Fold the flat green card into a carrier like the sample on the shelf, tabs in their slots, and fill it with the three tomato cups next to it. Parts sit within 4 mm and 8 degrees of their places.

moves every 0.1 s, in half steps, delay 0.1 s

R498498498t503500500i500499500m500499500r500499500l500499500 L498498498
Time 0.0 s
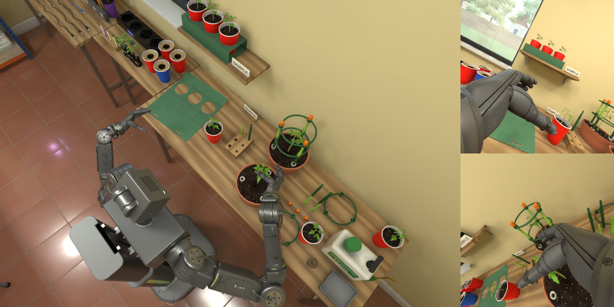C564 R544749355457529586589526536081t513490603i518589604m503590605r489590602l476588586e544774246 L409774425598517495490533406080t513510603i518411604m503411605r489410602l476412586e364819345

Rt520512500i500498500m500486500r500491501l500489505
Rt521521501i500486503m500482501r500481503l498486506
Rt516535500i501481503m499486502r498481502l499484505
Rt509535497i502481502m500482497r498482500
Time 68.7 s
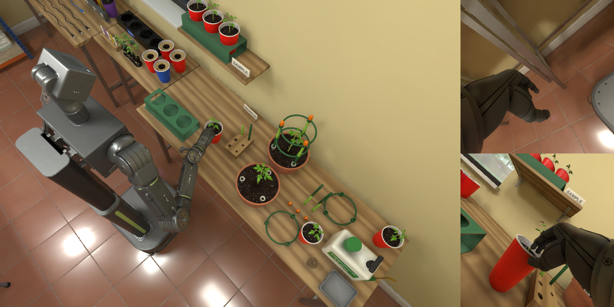C564 R481803425528576558533436569015t512526604i520553605m505553605r492534555l482533550e452775309 L348885448491599489436486424025t512487605i512434605m505463563r492466556l482467550e305779405

R500522500
hold
hold
hold
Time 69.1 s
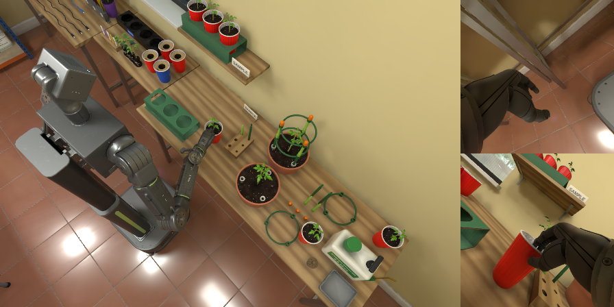C564 R481807425528577558533436569015t512526604i520553605m505553605r492534555l482533550e449777311 L348885448491599489436486424025t512487605i512434605m505463563r492466556l482467550e305779405

hold
R500498500498500502500t500503500i500498500m500497500
R500498502496500501500t500505500i500496500m500495500
R502498502494500503500t500505500i500495500m500494500e536484500
R501498504492500503500t500505500i500495500m500494500
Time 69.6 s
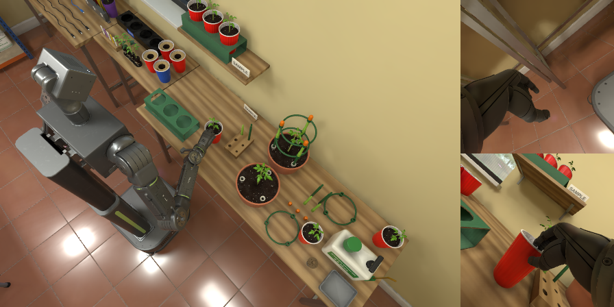C564 R481807425527577557533436570011t513528604i520551605m505550606r492534555l482533550e450776311 L347885448491599489436486424025t512487605i512434605m505463563r492466556l482467550e305779405

R501496504491500505500t500505500i500495500m500494500
R501496504489500505500t500499500i500495500m500495500
R501496504489500505500t500499500i500495500m500499499
R502498502491500505500t501510497i499497499m500496498
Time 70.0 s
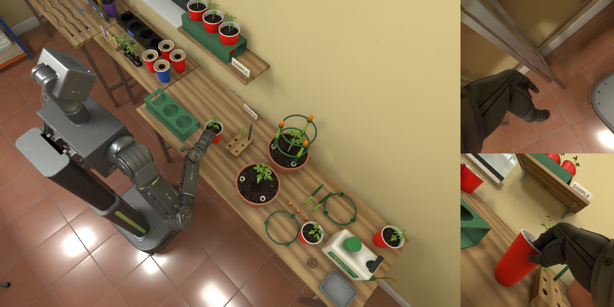C564 R482806426526580554535440572002t512531605i520546606m505545606r492534555l482533550e457773311 L348885448491599489436486424025t512487605i512434605m505463563r492466556l482467550e305778405

R500498502492500503500t502520493i499495497m499493496r500500498l501500498
R500498502494500503500
Rt502516494i499494497m499492496r500500497
R500494500498498502500l501500498
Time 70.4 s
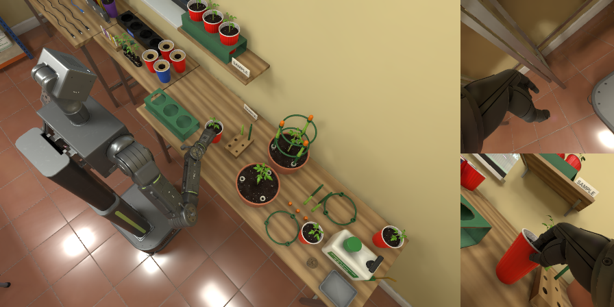C564 R482806426524583550536445575000t513533604i520545605m505544606r492534554l482533549e461771312 L348885448491599489436486424025t512487605i512434605m505463563r492466556l482467550e305779405

R500472502500496500500r500500498
R498442504500492500500r500500498l500500498
R486408514500486500500
R471388527500480500500t502516493m500491495r500500498l500500498
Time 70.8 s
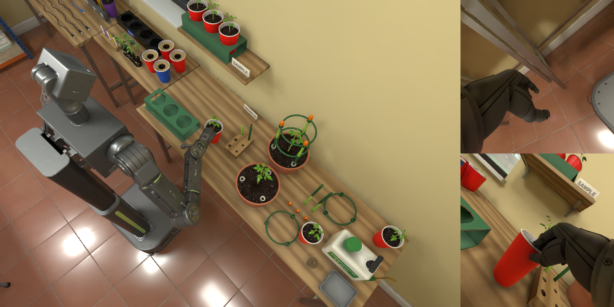C564 R482803426523584549535446576000t513533604i520545605m505544606r492533552l483533547e465769312 L348885448491599489436486424025t512487605i512434605m505463563r492466556l482467550e305779405

R448392548500478500500t502517492i498492497m500490494r500500498
R425408565500478500500t502519491i498491496m499489493r500500498l500501498
R412420578502482500500t502519491i497490496m497488493r500501498e525520590
R405428583502482500500
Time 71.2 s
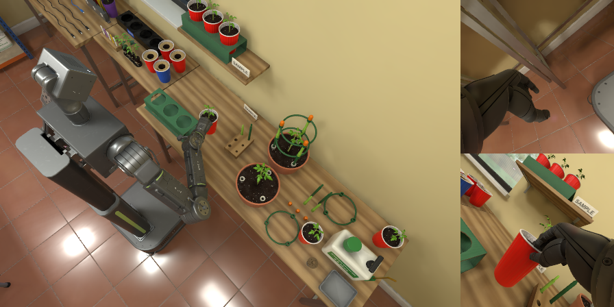C564 R476787433518584551527446580000t513535604i520545605m507544606r492533549l482533544e474764318 L348885448491599489436486424025t512487605i512434605m505463563r492466556l482467550e305779405

R394450578504474499500i498491496l500501499
R383478570504462499500
R371500565504452500500
R367512562504448500500r499501499
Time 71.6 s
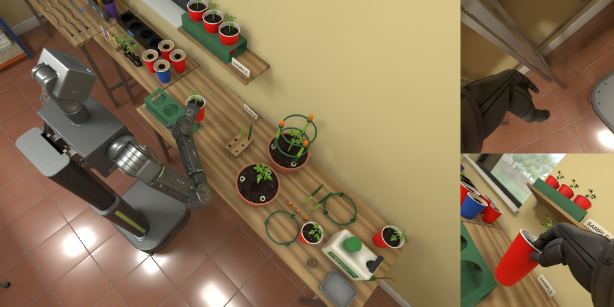C564 R459779446511584554517445582000t513535604i520544605m508544606r492534548l482534543e475769333 L348885448491599489436486424025t512487605i512434605m505463563r492466556l482467550e305779405

R368518560504448500500
R374522557504450500500
R394526545504456500500
R417526534504466500500
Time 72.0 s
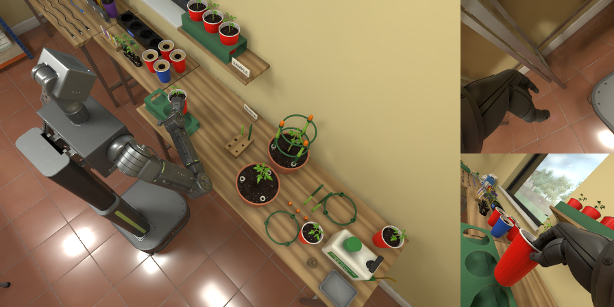C564 R439782456496583556494444583000t513535604i520544605m508544606r491535547l482535543e474772345 L348885448491599489436486424025t512487605i512434605m505463563r492466556l482467550e305779405

R449520520504478500500
R473510509502488502500t502519491i497492496m496487492r500501500l500501500
hold
hold
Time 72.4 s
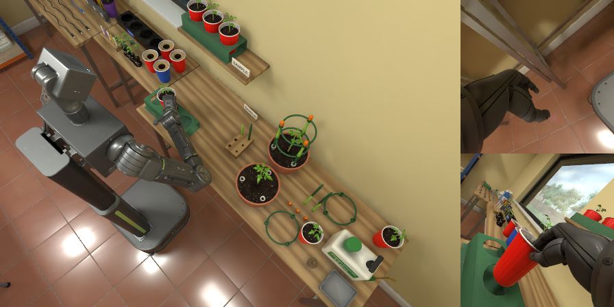C564 R428785460488582556482443580000t513535604i520544605m508544606r491535547l482535543e473772352 L348885449491599489436486424025t512487605i512434605m505463563r492466556l482467550e305779405

hold
hold
hold
R500498496
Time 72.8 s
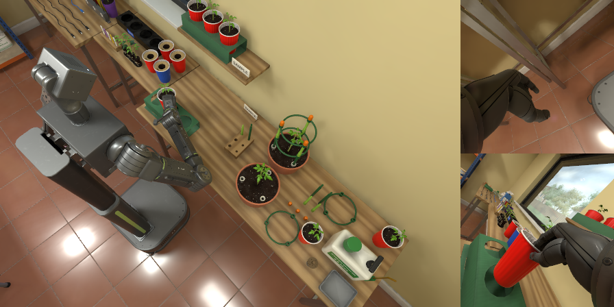C564 R428785460487582556481443580000t513535604i519545605m507544606r491536547l481536543e473772352 L348885448491599489436486424025t512487605i512434605m505463563r492466556l482467550e305779405

hold
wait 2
R499518492508500499500
R499540488514500500500
R500568486514500500500
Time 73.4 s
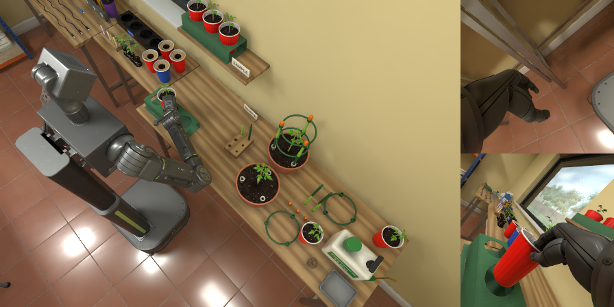C564 R428786460487581557481442579000t513535604i519545605m507544606r491536547l481536543e473772352 L348885449491599489436486424025t512487605i512434605m505463563r492466556l482467550e305779405

R499584490t502518492m497486491
R499584494
R499574496
R500558496m499488493
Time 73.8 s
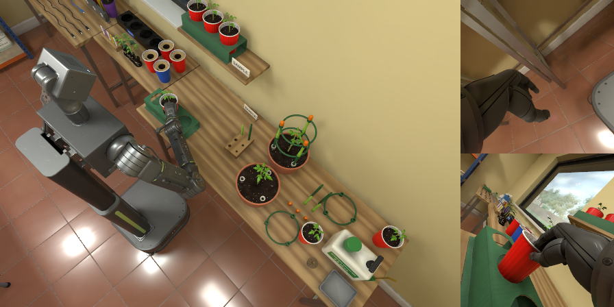C564 R428799459487578561481438576000t513535604i519545605m505543605r491536547l481536543e467777346 L348885448491599489436486424025t512487605i512434605m505463563r492466556l482467550e305779405

R500542496
R498526498
hold
hold
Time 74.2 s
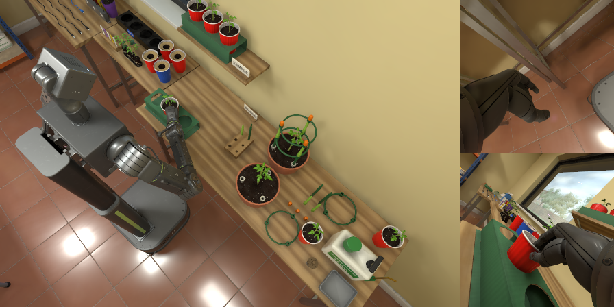C564 R428806459487578561481438576000t514535604i519545605m506543605r491536547l481536543e464779345 L348885448491599489436486424025t512487605i512434605m505463563r492466556l482467550e305779405

R500500498
hold
Rt501518492m498487492
hold
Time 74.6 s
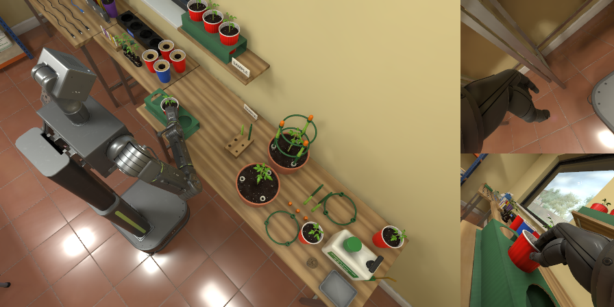C564 R428806459487578561481438576000t513535604i519545605m506543605r491536547l481536543e463779345 L347885448491599489436486424025t512487605i512434605m505463563r492466556l482467550e305779405

R500498498 Lt500503500i501496501m500500503
Lt500510501i503489501m499496518
Rm500489493 Lt500518500i504483500m499481535
Lt500520499i505484499m499454537
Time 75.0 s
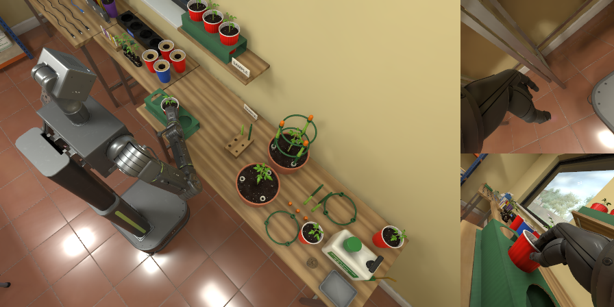C564 R428806459487578561481438576000t513535604i519545605m504543605r491536547l481536543e464779345 L348885448491599489436486424036t512493605i514427606m505462575r492466556l482467550e305779405

Lt500514498i505488498m500456523
Li503493498m502466506
Lm501485500
hold
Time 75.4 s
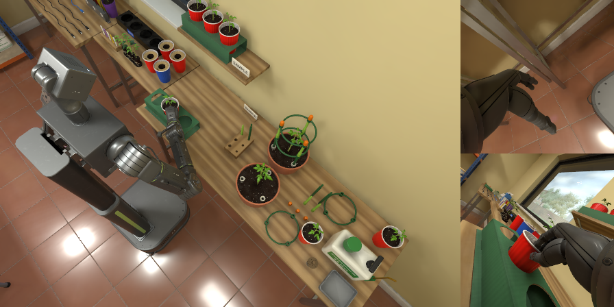C564 R428806459487578561481438576000t513535604i519545605m503543605r491536547l481536543e464779345 L348885448491599489436486424080t512510603i519412604m505414605r492466556l482467550e305779405

Rt500514495i500493498m501491495 Lt500498501i500506501m500504500
Rt500505498i500498499m501497498 Lt500492501i500513501m500511500
Rt500499500i500501500m499500500 Lt500489501i500516501m500512500
Rm499501500 Lt500489500i501513500m500512500
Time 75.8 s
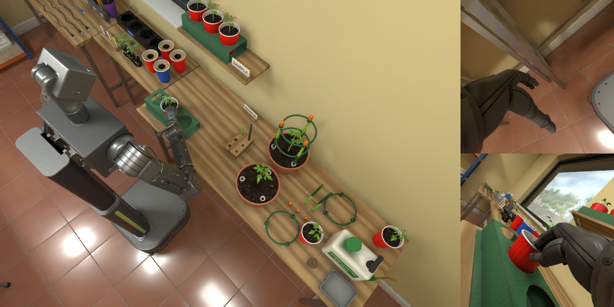C564 R428806459487578561481438576000t513534604i519546605m505544606r491536547l481536543e464779345 L347885448491599489436486424074t512506604i519421605m505419605r492466556l482467550e305779405

Rt500498500i499502500m499501500 Li500513500m500512500
Rt500498500i499502500m499502500 Lt500496499i500513500m500512500
Rt500495500i500505500m499506499r500499501l500499501 Lt500496499i500512500m500512500
Rt500495500i501505500m501507499r500499504l500500502 Lt500490500i500512500m500512500
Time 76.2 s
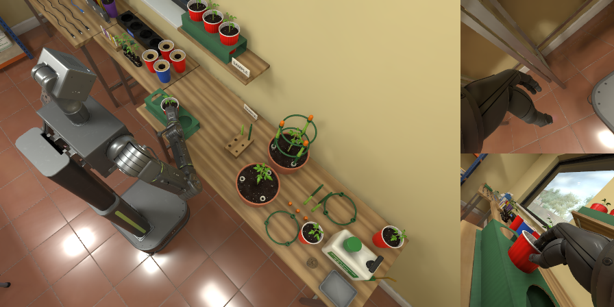C564 R428806459487578561481438576004t513532604i518549605m503547606r491536547l481536543e464779345 L347885448491599489436486424048t512496605i520437605m505433605r492466556l482467550e305779405

R500500498i501503500m502505499r500499503l500499503 Lt500489500i500505500m500512500
Rm502502500r500499506l501498505 Lt500490500i500504500m500505500
Lt500489500i500502500m500504500
Rl500500502 Lt500491500i501500500m500501500
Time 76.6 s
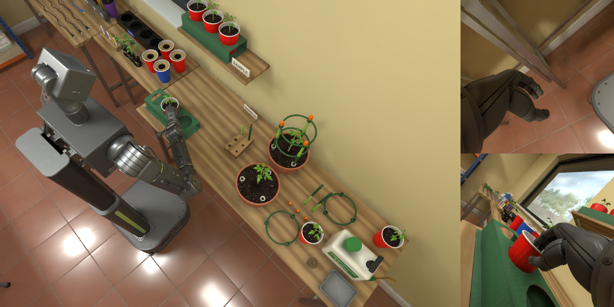C564 R428806459487578561481438576013t513527604i519552605m505552605r491534553l482533547e463779345 L348885448491599489436486424026t512484605i520446605m505445605r492466556l482467550e305779405

Ri501500500r500500502l500500501 Lt501490498i499506499m500507498r500500499
Rl500500501 Lt500497500i500501500m500501500
R500498498 L500494498t500495499i499502500m500502500
R501488494504500502500 L509470495502508498500t501484495i499506498m500506497r500500498l500500498
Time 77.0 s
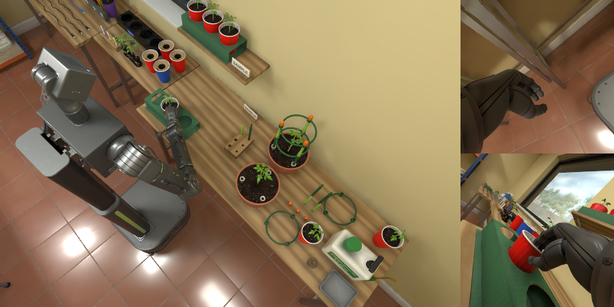C564 R428806459487578561481438576013t513527604i520552605m505552605r491534555l482533549e463779345 L348885448491599489436486424014t513475604i520449605m505449605r492466555l482467550e305779405

R501476488507500505500 L519440492505514495500t500499500i500498500m500498500r500500501l500500501
R506462468509500505500 L536412486509524493500r500500501l500500501
R513448447510500503500 L555396481509530489500m500495502
R527438429506504503500 L574390473510534487500
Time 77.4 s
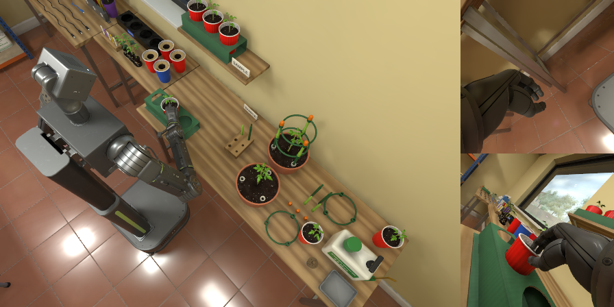C564 R428802457486576564483435574013t513527604i520552605m505552605r491534555l482533550e464779343 L351876448493599493430490429012t513472604i519448605m505448605r492466555l482467550e300775404

R542436421500512500500e526468417 L589392467510536487500
R570456426496524500500 L597400462510538485500
R593480435492536499500 L604406458510538485500
R614498440490544499500 L606412457510538483500
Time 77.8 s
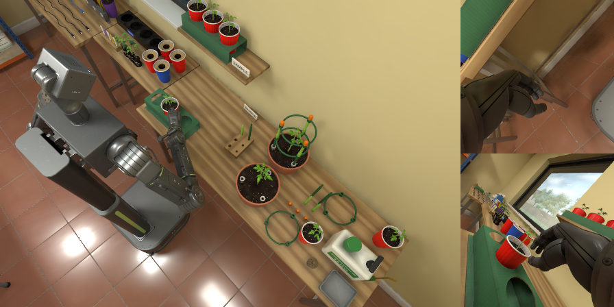C564 R436794445490576565488435575013t513527604i520552605m505552605r491534555l482533550e467775331 L365860443498600499417498444014t513474604i520447605m505447605r492466556l482467550e294770403

R626504441488550499500 L609418453508540483500
R633504438486550500500 L611422449506540481500
R633500434488550501500 L611426447506540481500
R634494430488548501500 L612428445504542480500
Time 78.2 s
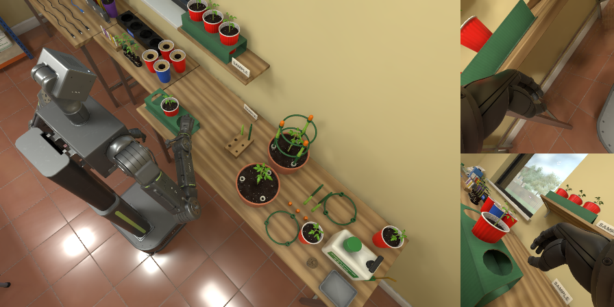C564 R456794436506580560508440579013t513527604i520552605m505552605r491534555l482533550e464773318 L382847436508600503408508463014t513474604i520447605m505447605r492466556l482467550e294771407

R632488426490546501500e503464442 L610430441504542480500
R630480423490544501500e515454443 L609432437502544480500
R629472421490540503500e521446446 L607436433502544480500
R625464419492538503500e525436447 L606438428501546478500
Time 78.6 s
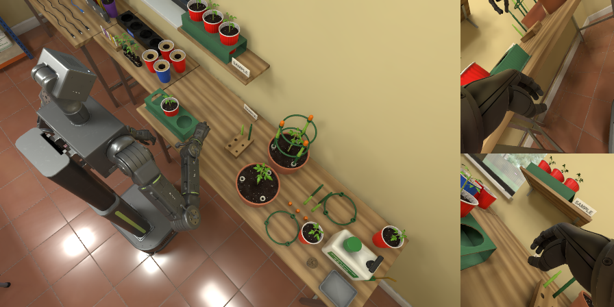C564 R476792424518583553527444578013t513527604i520552605m505552605r491534555l482533550e464767309 L400836427518598503403518485014t513474604i520447605m505447605r492466556l482467550e298775413

R621456416492536503500e527428445 L602438424499546478500
R615448413492532501500e529416445 L596440421499546478500
R611442413494530503500e527406445 L591444417497546477500
R604434410494526501500 L584446410495546479500
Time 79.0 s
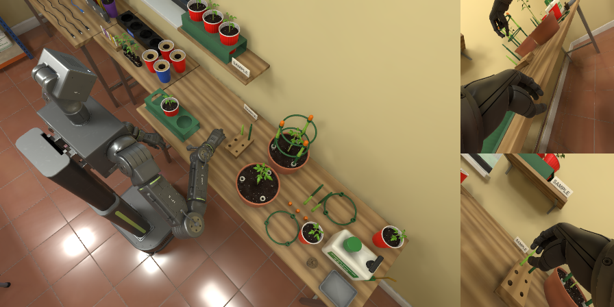C564 R496785411525586545543449575013t513527604i520552605m505552605r491534555l482533550e469756300 L416826415529596498405529508014t513474604i520447605m505447605r492466556l482467550e307780422

R598426409496524501500 L574450404495546479500
R590418410496522501500 L561452401493546479500
R582410409496518501500e478424447 L548458401492544481500
R574402408496516501500e462452451 L535466414492536485500
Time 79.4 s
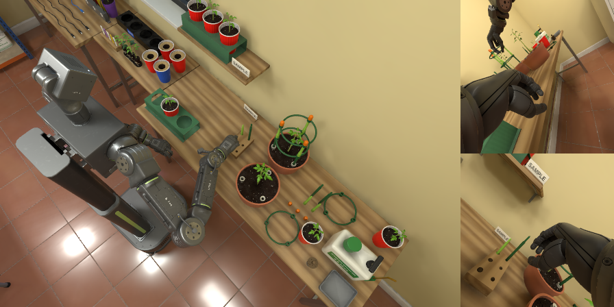C564 R511774396529587539552451570013t513527604i520552605m505552605r491534555l482533550e471740291 L429818400538592487413540530014t513474604i520447605m505447605r492466556l482467550e319784430

R568398406496514500500e449478455 L523474430494528487500
R562394405498512500500e446498463 L512484455497518492500
R554396408e451512476 L505490476
R542408421500506500500e460522485
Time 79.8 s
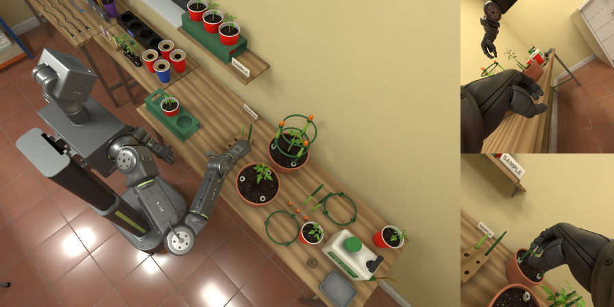C564 R522759382531588536558453567013t513527604i520552605m505552605r491534555l482533550e465734284 L433814389541589479421546541014t513474604i520447605m505447605r492466556l482467550e327785434

R530426439e473522493 L498498498498502500500
R517452462e486520500 L498500500
hold
hold
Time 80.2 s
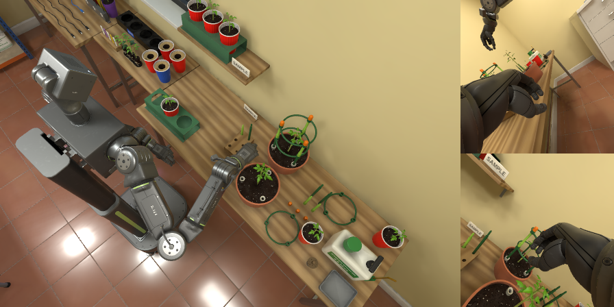C564 R527748373531588535559453566013t513527604i520552605m505552605r491534555l482533550e460737282 L433814388541588478422547542014t513474604i520447605m505447605r492466556l482467550e328785434

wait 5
L496498500
hold
hold
hold
